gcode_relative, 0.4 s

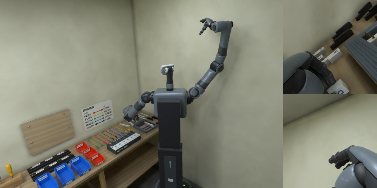R 187 -266 1941, 73 54 -42, 57 -14 81, 96, tips 17 -13 122, 29 106 123, 6 107 125, -18 107 121. L 480 482 886, 11 -7 -99, -84 53 -13, 15, tips 17 -31 123, 25 -62 125, 6 -62 124, -13 -41 58. Base. Camera -1454 -131 1916, 92 24 -32, 23 -97 -8

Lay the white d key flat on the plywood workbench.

T2 G91 G1 X5.9 Y-3.5 Z0.1 A7.5 B11.8 C0.8 S0.2
